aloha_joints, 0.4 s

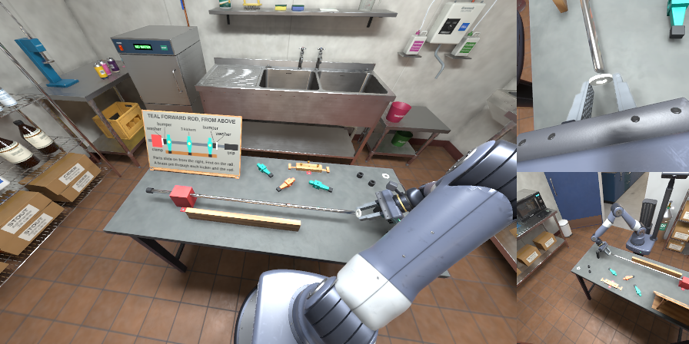R joints 45 48 83 29 84 31, 400 -188 918, -1 70 -72, 100 2 1, 31. Torso joints 502. Base. Head 8 48. Camera 19 163 1526, 66 9 -74, 14 -99 0
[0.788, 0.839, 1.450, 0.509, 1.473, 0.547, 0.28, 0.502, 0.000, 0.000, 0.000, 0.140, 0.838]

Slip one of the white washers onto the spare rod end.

[0.783, 0.837, 1.459, 0.513, 1.466, 0.547, 0.00, 0.502, 0.000, 0.000, 0.000, 0.139, 0.838]
